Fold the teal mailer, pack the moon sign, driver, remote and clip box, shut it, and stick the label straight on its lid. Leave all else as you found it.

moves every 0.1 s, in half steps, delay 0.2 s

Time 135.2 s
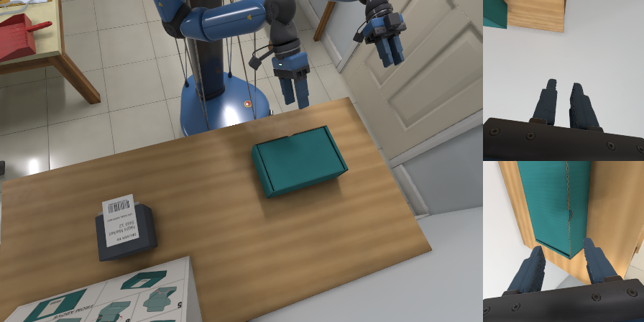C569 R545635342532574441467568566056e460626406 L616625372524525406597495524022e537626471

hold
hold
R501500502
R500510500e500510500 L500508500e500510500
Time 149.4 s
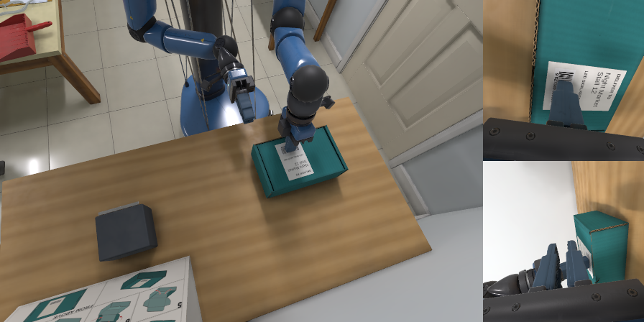C569 R512640332530512405496599512014e426647424 L543654317506598480529479407000e541625403

hold
R501502494
hold
hold
R501502497
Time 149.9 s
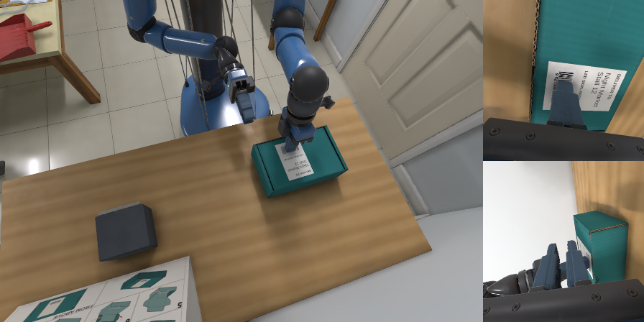C569 R512640331530512405496599512014e426647424 L543654317506598480529479407000e541625403

hold
R499502498500500500526 L503508498500500500512
R491498504 L506470498
R481494508500500500540 L512426497494500499540
R477490513500500500540 L535410495482500495540
R476490514500500500540 L558420497473500492540
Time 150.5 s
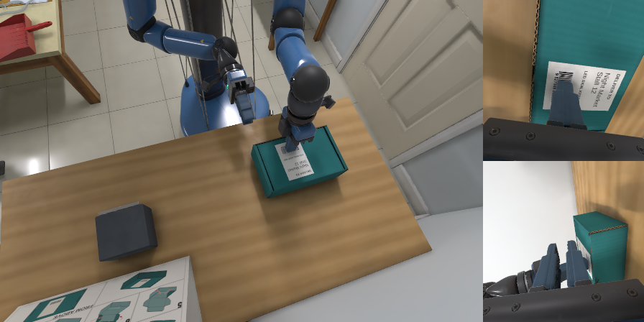C569 R512640331530512405496599512014e425647424 L544652317506598480529479407000e541624403

R477492513500500500540 L573434497469500490540
R479492512500500500540 L573446494469498490540
R487496506500500500531 L545470496481498493540
L515490497493500497540
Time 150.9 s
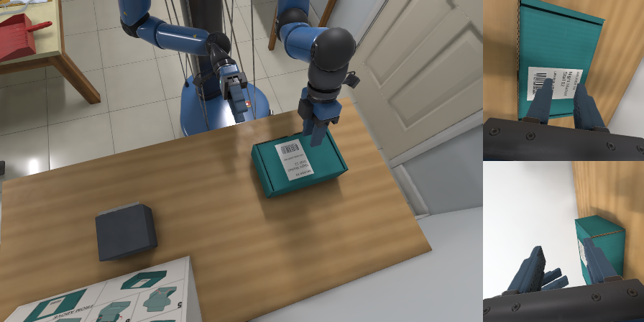C569 R506638334530513405496599512063e420645427 L555634316511592463527461412039e545625404

hold
hold
hold
hold
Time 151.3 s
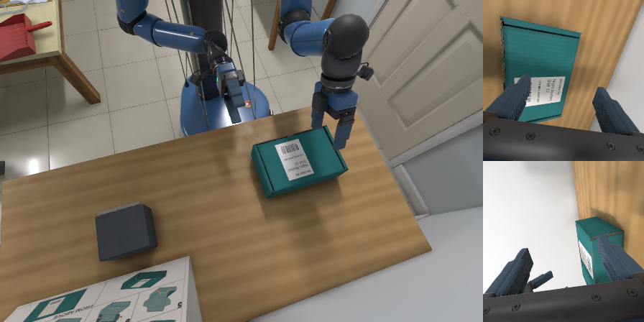C569 R505638335530513405496599512094e418644428 L561630315514588455526453416094e547626405

R502498503
R501498504
hold
hold
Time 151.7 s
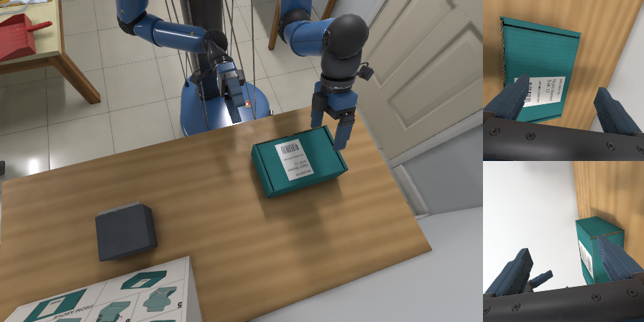C569 R505638335530513405496599512094e418644428 L561630315514588455526453416094e547626405

hold
hold
hold
hold
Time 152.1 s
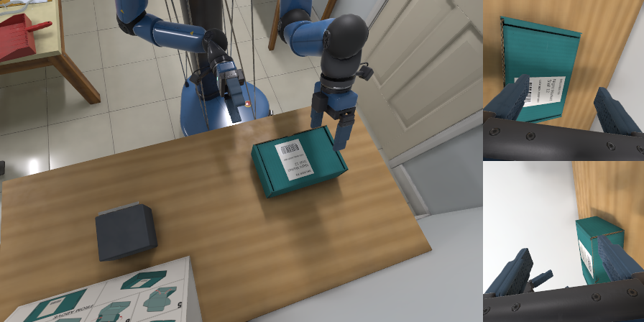C569 R505638335530513405496599512094e418644428 L561630315514588455526453416094e547626405

hold
hold
hold
hold
